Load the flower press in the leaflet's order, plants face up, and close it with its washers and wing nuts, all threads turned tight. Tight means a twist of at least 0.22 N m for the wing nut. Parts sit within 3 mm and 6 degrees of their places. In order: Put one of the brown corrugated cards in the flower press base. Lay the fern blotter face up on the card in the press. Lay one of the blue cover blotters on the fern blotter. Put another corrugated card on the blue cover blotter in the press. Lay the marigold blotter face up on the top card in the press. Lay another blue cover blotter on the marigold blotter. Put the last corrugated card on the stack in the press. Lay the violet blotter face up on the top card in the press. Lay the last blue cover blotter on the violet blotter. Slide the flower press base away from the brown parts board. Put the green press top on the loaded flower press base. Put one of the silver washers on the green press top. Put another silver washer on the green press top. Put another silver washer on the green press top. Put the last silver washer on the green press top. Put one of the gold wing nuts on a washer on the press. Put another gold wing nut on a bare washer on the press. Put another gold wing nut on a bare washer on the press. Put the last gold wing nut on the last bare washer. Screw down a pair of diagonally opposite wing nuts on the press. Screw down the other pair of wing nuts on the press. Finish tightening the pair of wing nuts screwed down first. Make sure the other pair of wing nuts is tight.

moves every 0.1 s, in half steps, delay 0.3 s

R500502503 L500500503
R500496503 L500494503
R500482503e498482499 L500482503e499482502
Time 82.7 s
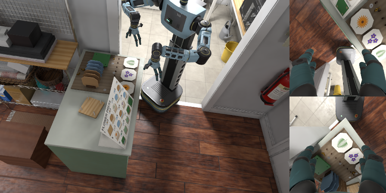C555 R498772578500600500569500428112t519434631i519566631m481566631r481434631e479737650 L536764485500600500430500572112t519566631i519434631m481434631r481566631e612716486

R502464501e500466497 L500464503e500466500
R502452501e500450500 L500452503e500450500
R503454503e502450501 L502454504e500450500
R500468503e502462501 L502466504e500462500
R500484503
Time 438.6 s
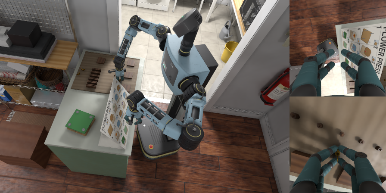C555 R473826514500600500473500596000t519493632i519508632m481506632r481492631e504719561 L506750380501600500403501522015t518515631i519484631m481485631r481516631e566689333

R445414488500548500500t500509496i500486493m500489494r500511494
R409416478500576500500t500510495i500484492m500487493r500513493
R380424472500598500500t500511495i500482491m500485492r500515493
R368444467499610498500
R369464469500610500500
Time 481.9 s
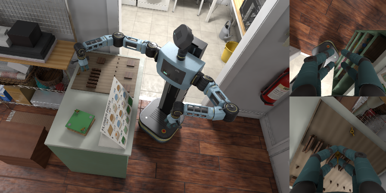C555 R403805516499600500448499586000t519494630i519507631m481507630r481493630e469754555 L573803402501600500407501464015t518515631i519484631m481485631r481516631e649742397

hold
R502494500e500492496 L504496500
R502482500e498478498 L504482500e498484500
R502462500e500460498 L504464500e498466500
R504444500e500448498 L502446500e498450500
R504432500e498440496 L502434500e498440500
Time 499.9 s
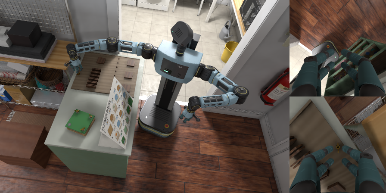C555 R385815522500600500426500567020t519482631i519518631m481518631r481482631e459757543 L600803414500600500421501439015t518515631i519484631m481485631r481516631e675742430

R518512503500568500500
R518512503500570500500
R518514504500570500500
R516518504500562500500
R514524503500550500500
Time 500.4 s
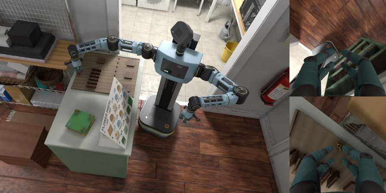C555 R387817523500600500454500589021t519481631i519518631m481519631r481482631e460757547 L600803414500600500421501439015t518515631i519484631m481485631r481516631e675742430

R509532504500532500500
R507536503
R504536501
R504532501
hold
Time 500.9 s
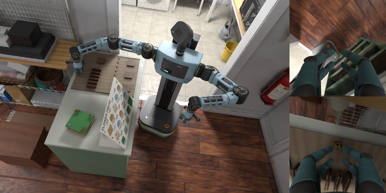C555 R389822523500600501488499599021t519481631i519518631m481519631r481482631e461757550 L600803414500600500421501439015t518515631i519484631m481485631r481516631e675742430

R504510501t500504500i500495500m500495500r500504500
hold
R502500501t500504500i500495500r500504500
Rt500504500i500495500m500495500r500504500
Rt500504500i500495500m500495500r500504500
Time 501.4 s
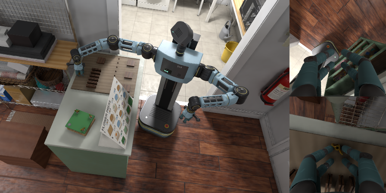C555 R390827523500600500490500599017t519483631i519516631m481517631r481483631e460758549 L600803414500600500421501439015t518515631i519484631m481485631r481516631e675742430

Rt500499500i500499500m500495500r500504500
Rm500495500r500504500
Rm500495500r500504500
Rm500495500r500504500
Rr500504500
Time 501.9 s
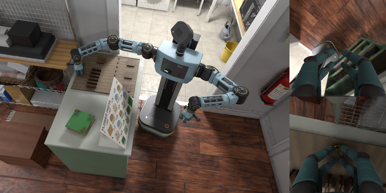C555 R390827523500600501490499599012t519485631i519513632m481510631r481489631e460758549 L600803414500600500421501439015t518515631i519484631m481485631r481516631e675742430

Rt500502500i500495499m500497499r500503499
Rt500508497i500486494m500489494r500511494
Rt500513495i500479490m500481489r500519490
Ri500481491
Rt500507497i500489495m500489494r500511495
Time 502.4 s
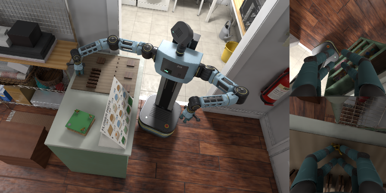C555 R390827523500600501490499599011t519485631i519512631m481506631r481493631e460758549 L600803414500600500421501439015t518515631i519484631m481485631r481516631e675742430

Rt500506498i500492497m500491496r500508496
hold
Rt500506498
hold
hold
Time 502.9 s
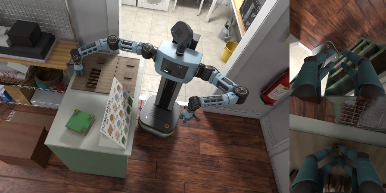C555 R389827523500600500490500599008t519486630i519510631m481505631r481493630e460758549 L600803414500600500421501439015t518515631i519484631m481485631r481516631e675742430

R507498498
R513498494
R521498489
R525498484
R526498482
R523498485
R516498491
